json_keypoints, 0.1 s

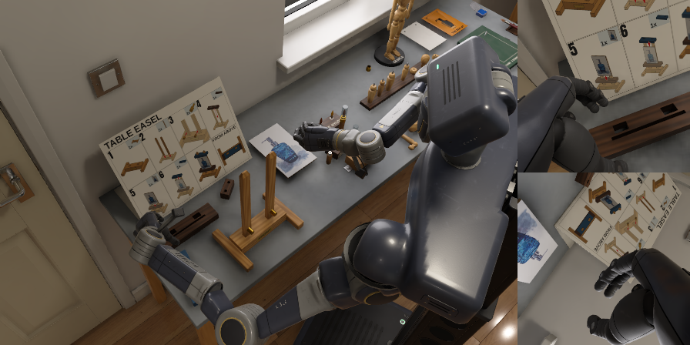R 424 -254 209, 61 -71 -35, 70 69 -19, 30, tips 14 25 124, 24 70 125, 6 69 125, -10 40 66, -21 39 59. L 637 190 92, -14 -38 -92, -95 32 1, 72, tips 15 -3 124, 23 -90 125, 6 -90 125, -10 -40 67, -21 -39 60. Base. Camera 71 643 1268, 30 -52 -80, -86 -50 0
{"right": {"points": [350.8, -168.9, 251.3, 406.2, -271.6, 213.8, 441.1, -237.2, 204.4], "thumb": [14.4, 24.5, 124.4], "index": [23.6, 69.6, 125.1], "middle": [5.9, 69.2, 125.0], "ring": [-10.1, 39.8, 66.1], "little": [-21.3, 38.8, 59.5]}, "left": {"points": [653.5, 235.4, 201.6, 593.7, 204.8, 92.1, 680.8, 175.0, 91.5], "thumb": [15.2, -3.2, 124.3], "index": [23.5, -90.3, 125.3], "middle": [5.8, -90.4, 125.3], "ring": [-9.9, -40.2, 66.6], "little": [-21.4, -39.2, 59.7]}, "base": [0.0, 0.0, 0.000]}

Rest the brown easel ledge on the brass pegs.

{"right": {"points": [350.6, -169.0, 251.6, 406.0, -271.7, 214.1, 441.0, -237.2, 204.7], "thumb": [14.6, 24.5, 124.4], "index": [23.6, 69.5, 125.1], "ring": [-10.2, 39.9, 66.3], "little": [-21.0, 39.5, 58.7]}, "left": {"points": [663.2, 226.9, 180.8, 602.9, 195.0, 71.7, 690.4, 164.3, 71.8], "thumb": [15.2, -3.0, 124.3], "index": [24.2, -90.6, 125.3], "middle": [5.8, -90.2, 125.3], "ring": [-10.0, -40.4, 65.8], "little": [-21.3, -39.3, 59.5]}, "base": [0.0, -0.1, 0.000]}
